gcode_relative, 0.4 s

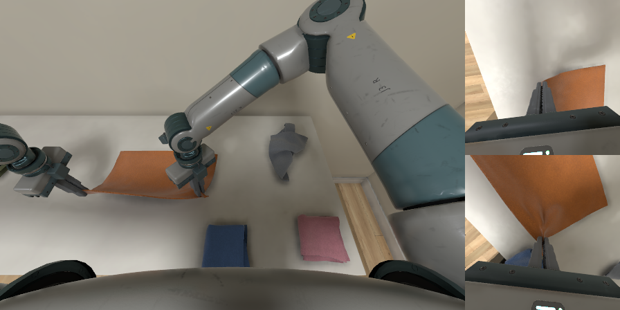R 372 112 928, -9 0 -100, 72 -69 -6, 5. L 368 495 928, 2 0 -100, 100 -1 2, 3. Base. Head 0 55. Camera 126 4 1488, 57 0 -82, 0 -100 0

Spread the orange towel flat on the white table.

T1 G91 G1 X-17.5 Y0.3 Z-39.3 A0.2 B-2.5 C-0.5 S0.0
T2 G91 G1 X-18.5 Y4.4 Z-40.1 A0.2 B-12.0 C-0.5 S0.0
